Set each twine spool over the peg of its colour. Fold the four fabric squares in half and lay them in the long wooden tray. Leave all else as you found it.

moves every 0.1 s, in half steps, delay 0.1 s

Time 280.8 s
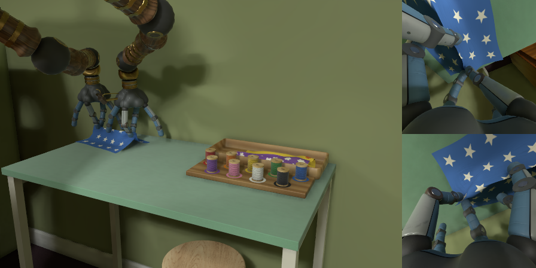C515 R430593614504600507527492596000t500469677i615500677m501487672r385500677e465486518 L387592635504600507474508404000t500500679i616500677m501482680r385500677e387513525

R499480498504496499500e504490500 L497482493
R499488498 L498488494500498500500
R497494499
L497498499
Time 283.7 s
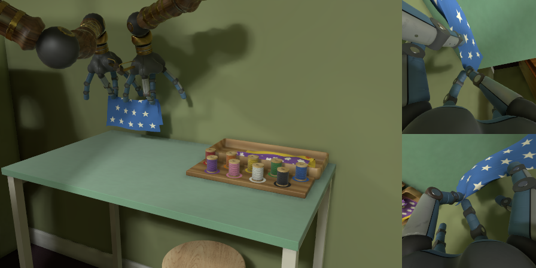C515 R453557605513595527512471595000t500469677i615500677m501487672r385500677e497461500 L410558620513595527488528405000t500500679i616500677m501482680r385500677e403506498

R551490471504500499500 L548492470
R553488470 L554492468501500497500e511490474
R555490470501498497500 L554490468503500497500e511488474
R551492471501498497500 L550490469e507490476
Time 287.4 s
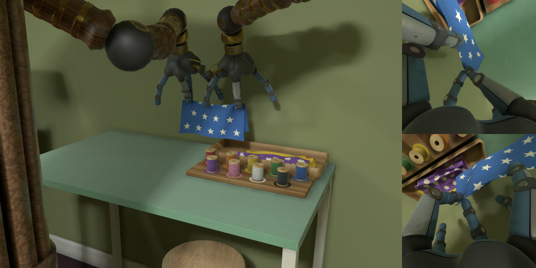C515 R532554566515594531509468594000t500469677i615500677m501487672r385500677e567457455 L488555580515594531491532406000t500500679i616500677m501482680r385500677e460503456

hold
hold
hold
hold
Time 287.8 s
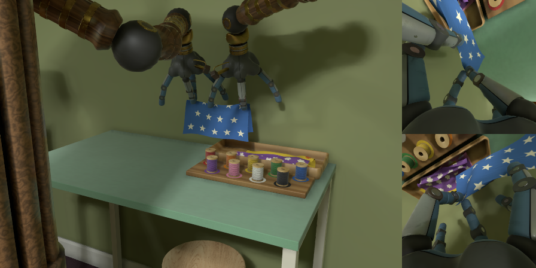C515 R534553565515594531509468594000t500469677i615500677m501487672r385500677e567457454 L490555579515594531491532406000t500500679i616500677m501482680r385500677e461503456

hold
hold
hold
R496498500
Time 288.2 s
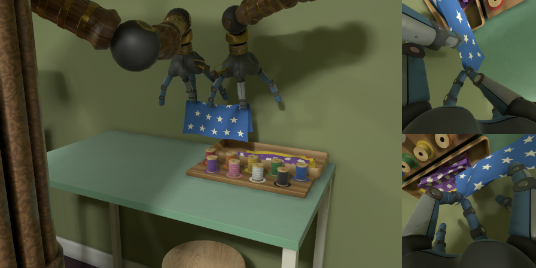C515 R534554565515594531509468594000t500469677i615500677m501487672r385500677e568457454 L490555579515594531490532406000t500500679i616500677m501482680r385500677e461503455

hold
hold
hold
hold
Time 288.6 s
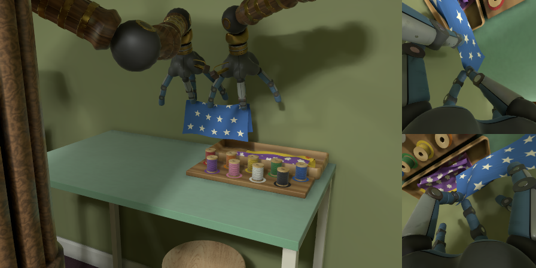C515 R534554565515594531509468594000t500469677i615500677m501487672r385500677e568457454 L490555579515594531491532406000t500500679i616500677m501482680r385500677e461503455

hold
R504498494 L504498494
R511498489 L511498489
R521498483 L521500483
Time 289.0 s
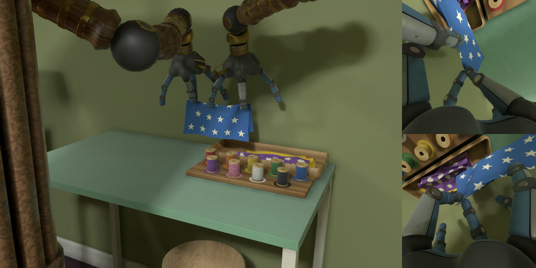C515 R535554564515594531509468594000t500469677i615500677m501487672r385500677e568457453 L491555579515594531491532406000t500500679i616500677m501482680r385500677e461503455

R529500476 L532500477
R539502469e517500467 L540502471
R546502464502502499500e519496462 L545502467502500499500
R550500463 L549502466
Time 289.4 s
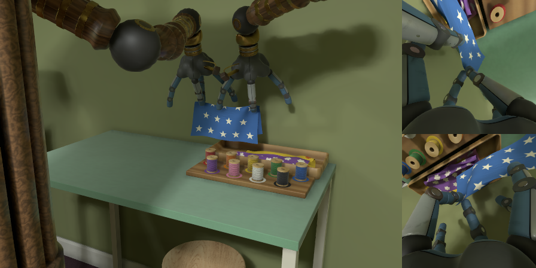C515 R544554558516594531510467594000t500469677i615500677m501487672r385500677e573456444 L500556573515594531491533406000t500500679i616500677m501482680r385500677e461503450

R550500463 L552502464501502497500e505488485
R550502463 L552502462
R547504462 L548502464
R542504464502502499500 L541504469
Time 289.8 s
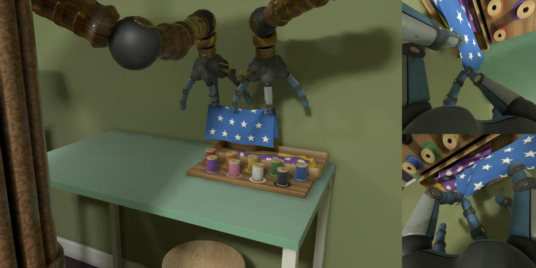C515 R555555551516594531510467594000t500469677i615500677m501487672r385500677e576456436 L511556566516594531490533406000t500500679i616500677m501482680r385500677e462502447

R538504470e511504463 L538504470502500499500
R532504472e509500468 L532504472
R528504474e508502471 L528506474
R526506473502502499500e508502471 L528506474501500497500
